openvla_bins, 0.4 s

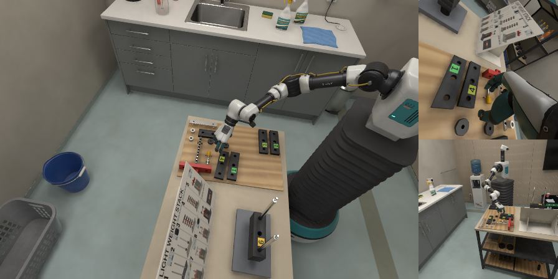R 69 34 1169, -14 55 82, -51 67 -54, 53, tips 15 13 124, 23 80 126, 6 80 125, -10 40 66, -21 39 59. Base. Camera 1048, 7 -59 -80

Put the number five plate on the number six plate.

129 128 128 128 128 128 140 128 128 128 128 128 128 128 128 128 128 128 128 128 128 128 76 93 142
